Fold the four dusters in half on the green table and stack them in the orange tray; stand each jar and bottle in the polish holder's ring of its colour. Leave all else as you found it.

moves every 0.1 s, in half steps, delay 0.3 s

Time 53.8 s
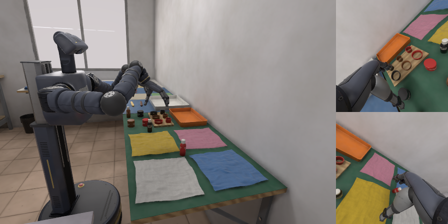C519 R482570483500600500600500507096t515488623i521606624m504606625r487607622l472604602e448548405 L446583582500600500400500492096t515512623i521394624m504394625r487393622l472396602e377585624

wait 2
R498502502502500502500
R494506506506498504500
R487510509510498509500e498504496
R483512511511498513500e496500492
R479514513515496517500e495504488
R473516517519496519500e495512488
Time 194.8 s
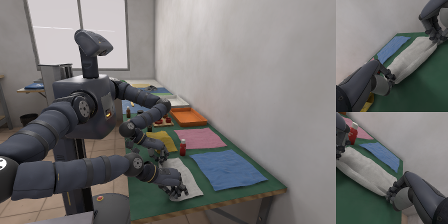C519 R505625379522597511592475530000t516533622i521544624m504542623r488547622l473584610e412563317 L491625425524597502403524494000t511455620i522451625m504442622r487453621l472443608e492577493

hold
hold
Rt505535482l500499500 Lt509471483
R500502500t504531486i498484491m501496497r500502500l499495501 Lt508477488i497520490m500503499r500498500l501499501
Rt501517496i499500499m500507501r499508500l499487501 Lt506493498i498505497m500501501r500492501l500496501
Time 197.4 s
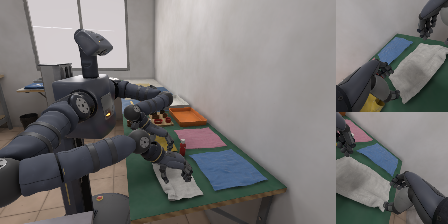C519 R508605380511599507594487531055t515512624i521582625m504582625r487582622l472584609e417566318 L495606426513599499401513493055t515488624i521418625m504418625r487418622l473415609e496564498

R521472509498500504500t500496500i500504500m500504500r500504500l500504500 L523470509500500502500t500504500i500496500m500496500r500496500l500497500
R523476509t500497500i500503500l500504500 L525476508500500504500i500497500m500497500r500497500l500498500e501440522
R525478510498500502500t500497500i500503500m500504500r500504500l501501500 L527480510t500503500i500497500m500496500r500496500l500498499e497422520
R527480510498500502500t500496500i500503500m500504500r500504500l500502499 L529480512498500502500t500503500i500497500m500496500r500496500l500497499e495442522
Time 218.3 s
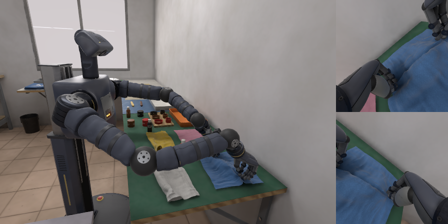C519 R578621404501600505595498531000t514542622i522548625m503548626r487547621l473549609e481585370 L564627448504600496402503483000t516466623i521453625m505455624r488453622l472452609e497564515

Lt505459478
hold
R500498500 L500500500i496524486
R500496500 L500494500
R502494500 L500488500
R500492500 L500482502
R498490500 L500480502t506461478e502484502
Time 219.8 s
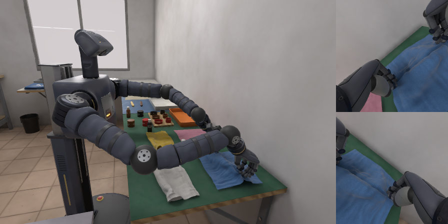C519 R579618404500600505595498531000t514542622i522548625m503548626r487547621l473549609e481583369 L564619449503600496402503483000t515463623i522452625m504455624r488453622l472452609e497559516

hold
hold
hold
R498488500 L500488500
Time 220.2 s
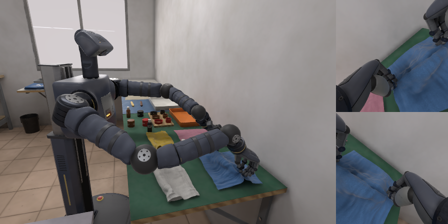C519 R579617404501600505595498531000t514542622i522548625m503548626r487547621l473549609e481583369 L564617448503600496402503483000t515463623i522452625m504455624r488453622l472452609e497558516

R498476500500500498500 L500478500
R498468498 L498470500500502498500
R496468498502500498500 L498468500
R496466498 L498466498
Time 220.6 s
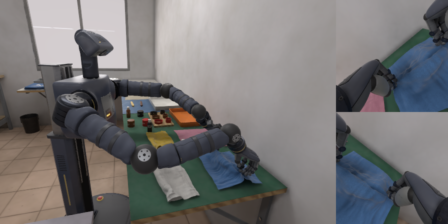C519 R579614404501600505595497531000t514542622i522548625m503548626r487547621l473549609e481582369 L564615448503600496402503483000t515463623i522452625m504455624r488453622l472452609e497557516

R496466496500500498500 L498466498
R494464494 L498464498502502498500e500478500
R494462494 L498464496e500472496
R492464495502500498500 L496464496e500476496
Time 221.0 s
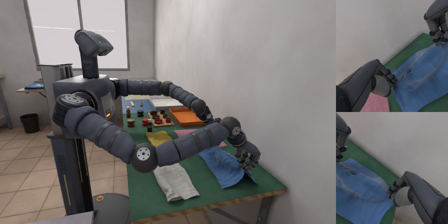C519 R578607403503600505595496531000t514542623i522548625m503548626r487547621l473549609e481580367 L564607448504600496401504484000t515463623i522452625m504455624r488453622l472452609e497554517

R490466495 L496466496
R488468493 L496466496
R485468491 L492468495
R477470489 L483468491
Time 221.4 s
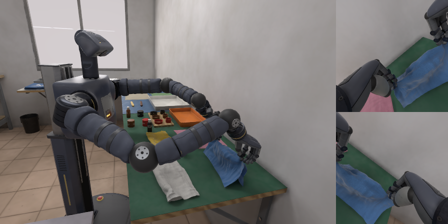C519 R576598402504600506595494531000t514542623i522548625m503548626r487547621l473549609e481578365 L563599447505600497401505484000t515463623i522452625m504455624r488453622l472452609e497549516

R469472486 L473470488
R465476482 L465474484
R463480482 L463478484
R461488484 L463488486
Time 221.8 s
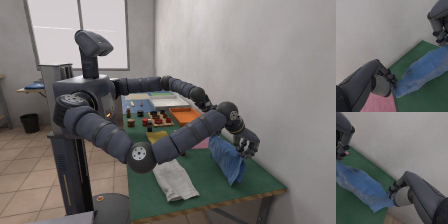C519 R571592400504600506595494531000t514542623i522548625m503548626r487547621l473549609e479577361 L560593446505600497401505484000t515463623i522452625m504455624r488453622l472452609e497545516

R463494486 L465496488
R465498486e478502469 L465498488
R465500486500500502500 L465498488e498488500
R465500488 L467500488
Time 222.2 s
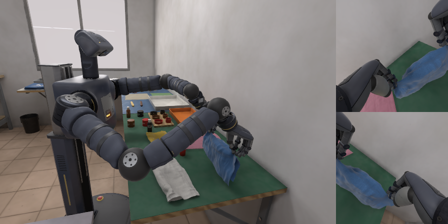C519 R563589396504600506595494531000t514542623i522548625m503548626r487547621l473549609e474579354 L552590442505600497401505484000t515463623i522452625m504455624r488453622l472452609e496544516

R467500490 L469500490500500502500
R471500490500500502500 L471500492
R473500492 L473500492
R476500494498500502500 L475500492500500502500
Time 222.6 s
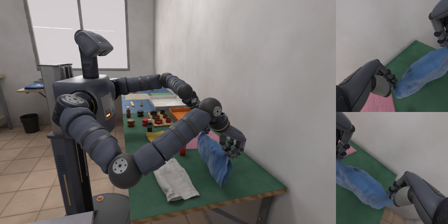C519 R555589393504600506595495531000t514542623i522548625m503548626r487547621l473549609e469579348 L544589440505600497401504484000t515463623i522452625m504455624r488453622l472452609e496542516

R478500493 L478500493
hold
L496500500
R500500500
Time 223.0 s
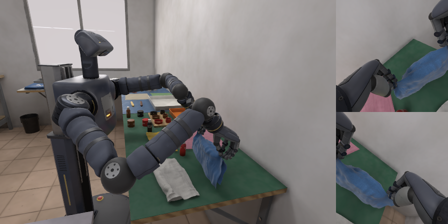C519 R550589392502600505595496531000t514542623i522548625m503548626r487547621l473549609e466580345 L539589438504600497401503484000t515463623i522452625m504455624r488453622l472452609e496542515

hold
hold
hold
hold
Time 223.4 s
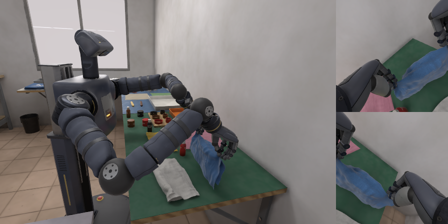C519 R549589391502600505595497531000t514542623i522548625m503548626r487547621l473549609e466580344 L539590438504600497401503484000t515463623i522452625m504455624r488453622l472452609e496542515

hold
hold
hold
hold
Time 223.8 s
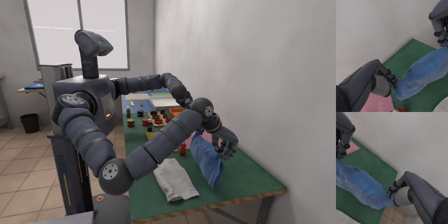C519 R549589391502600505595497531000t514542623i522548625m503548626r487547621l473549609e466580344 L539590438504600497401503484000t515463623i522452625m504455624r488453622l472452609e496542515

hold
hold
hold
hold
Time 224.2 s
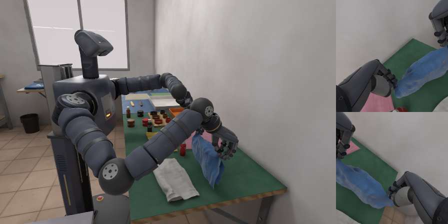C519 R549589391502600505595497531000t514542623i522548625m503548626r487547621l473549609e466580344 L539590438504600497401503484000t515463623i522452625m504455624r488453622l472452609e496542515

hold
hold
hold
hold
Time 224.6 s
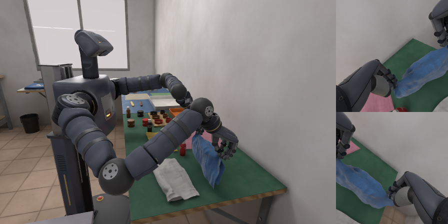C519 R549589391502600505595497531000t514542623i522548625m503548626r487547621l473549609e466580344 L539590438504600497401503484000t515463623i522452625m504455624r488453622l472452609e496542515

hold
hold
hold
R500508500 L500508500
R502516500 L500516500500500502500
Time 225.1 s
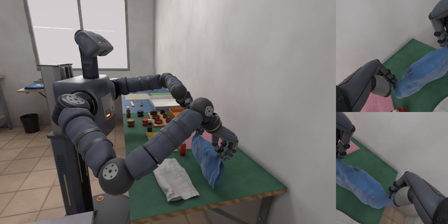C519 R549589391502600505595497531000t514542623i522548625m503548626r487547621l473549609e466580344 L539590438504600497401503484000t515463623i522452625m504455624r488453622l472452609e496542515

R502520500500500502500 L500520500
R502520502 L502522502498500502500
R504522502 L502522502
R506522502498500502500 L504520502
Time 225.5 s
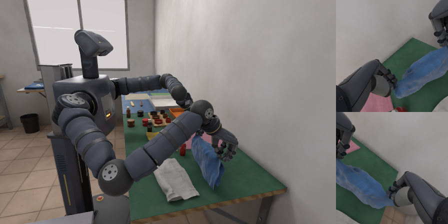C519 R550592391501600505595497531000t514542623i522548625m503548626r487547621l473549609e465581344 L539592438503600497401502484000t515463623i522452625m504455624r488453622l472452609e497544515

R510518503 L508518501
R516516505 L514518505500500502500
R522516507 L522516507
R527514508 L529514508e500504502
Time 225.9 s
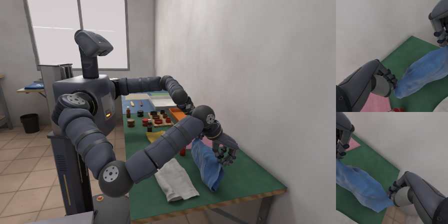C519 R551597392500600504595499531000t514543622i522548625m503548626r487547621l473549609e466583346 L540597438502600496401502484000t515463623i522452625m504455624r488453622l472452609e497547516

R531514510500500502500 L531514510500500502500e500502500
R531516508 L531516510
R531518510 L531518508
R529518508 L529520508498500500500
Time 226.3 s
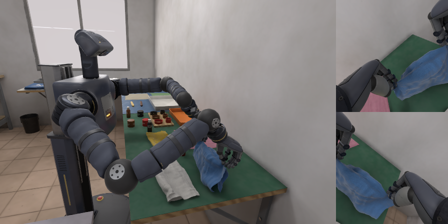C519 R557600393499600505595500531000t514543622i522548625m503548626r487547621l473549609e469583350 L546601440500600496401500484000t515463623i522452625m504455624r488453622l472452609e497548516

R527520508498500500500 L525522508
R525522508 L525522508
R524524506 L527522508500500500500
R524524506500500502500 L524524506500500502500
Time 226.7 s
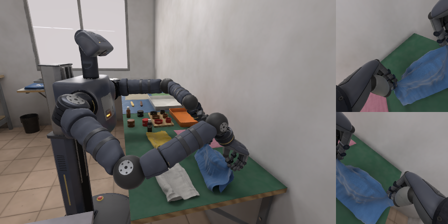C519 R563605395498600504595501531000t514543622i522548625m503548626r487547621l473549609e473583355 L552605442500600495401499484000t515463623i522452625m504455624r488453622l472452609e497551515

R524524506 L524524506
R525524508 L524524506
R524522506 L522524507
R522522507498500500500 L520524507498500502500
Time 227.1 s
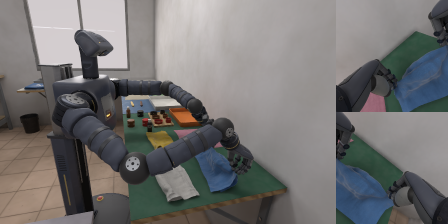C519 R570611397497600504595502531000t514543622i522548625m503548626r487547621l473549609e476584360 L558611443498600495401498484000t515463623i522452625m504455624r488453622l472452609e497555514

R520524507 L520522507
R520524507500500502500 L520522507
R518522505 L518522505
R516522505 L516522505500500500500e501506488
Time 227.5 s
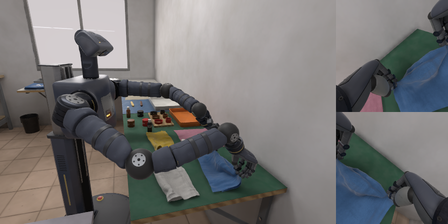C519 R574616398496600503595502531000t514543622i522548625m503548626r487547621l473549609e479583365 L562616445497600495401496484000t515463623i522452625m504455624r488453622l472452609e497558513

R514522505 L514522505
R514520503 L514520503
R512518503 L512520503
R510518503 L510518505500500500500
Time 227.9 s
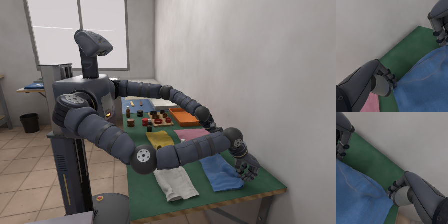C519 R578621400495600504595503531000t514543622i522548625m503548626r487547621l473549609e481583370 L566621446497600495401496484000t515463623i522452625m504455624r488453622l472452609e497560511

R510516503 L510516503
R510512503 L508512501
R506506502 L504508502
hold
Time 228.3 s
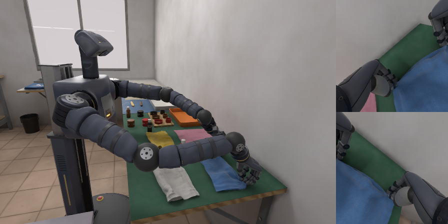C519 R580625400495600504595503531000t514543622i522548625m503548626r487547621l473549609e483583373 L569625446497600495401496484000t515463623i522452625m504455624r488453622l472452609e497563509

hold
Rt507537478 Lt506462479
Rt505530485i497482491m502491495r500502500l499502500 Lt504469486i497518491m500506496r500498500l500497501
Rt503508497i499499498m501503498r500508500l499507500 L500502500t502488497i499501498m500494500r500492500l499492501
R502500500t501498501i500504500m501505499 L502502500500500498500t500499501i500491501m500490501r500492500l500493500
